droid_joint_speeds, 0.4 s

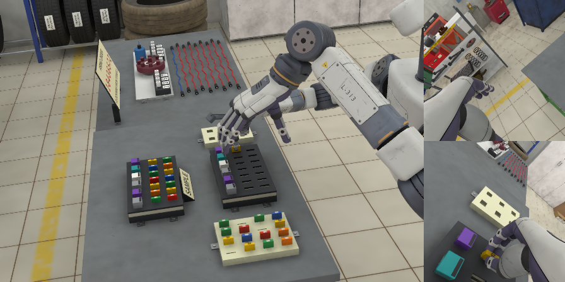R joints 34 52 -35 99 22 -111 102, 521 -460 918, 1 -3 -100, 11 -99 3, 4, tips 15 38 124, 23 57 126, 6 57 125, -10 42 56, -22 42 51. L joints 129 58 -82 96 92 -100 39, 500 304 1366, 0 0 -100, -100 0 0, 96, tips 15 12 123, 21 -106 124, 4 -106 125, -13 -107 122, -28 -104 102. Torso joints 734. Base. Camera 563 1287 1922, 2 -87 -49, -100 2 -8

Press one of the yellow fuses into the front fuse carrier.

[-0.07, -0.04, -0.02, -0.08, -0.04, 0.11, 0.03, 1.00, 0.007, 0.043, -0.031, -0.006, -0.024, -0.014, -0.001, -0.022, -0.013, 0.001, 0.002, 0.003, -0.001, 0.002, -0.002, -0.01, -0.02, -0.01, -0.02, -0.01, 0.01, 0.00, 0.00, 0.000, 0.000, 0.000, 0.000, 0.000, 0.000, 0.000, 0.000, 0.000, 0.000, 0.000, 0.000, 0.000, 0.000, 0.000, 0.000, 0.000, 0.000, 0.000]
